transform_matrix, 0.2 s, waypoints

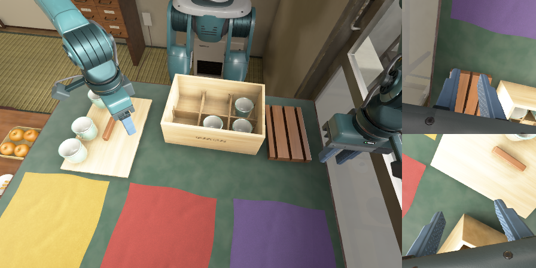R 540 -166 896, 0 0 -100, -73 -68 0, 71. L 593 324 923, 0 0 -100, 0 -100 0, 26. Base. Camera 828 56 1342, -52 -5 -85, -12 99 2
right matrix: 0.685 -0.729 0.001 0.540 -0.729 -0.685 -0.003 -0.166 0.003 0.002 -1.000 0.896; gripper: 0.071
left matrix: 1.000 -0.003 0.004 0.593 -0.003 -1.000 -0.002 0.324 0.004 0.002 -1.000 0.923; gripper: 0.026
base: 0.000 0.000 0.000

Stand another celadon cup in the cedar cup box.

right matrix: 0.687 -0.726 0.004 0.572 -0.726 -0.687 -0.007 -0.254 0.008 0.002 -1.000 0.893; gripper: 0.074
left matrix: 1.000 -0.003 0.004 0.593 -0.003 -1.000 -0.001 0.323 0.004 0.001 -1.000 0.923
base: 0.000 -0.001 0.000
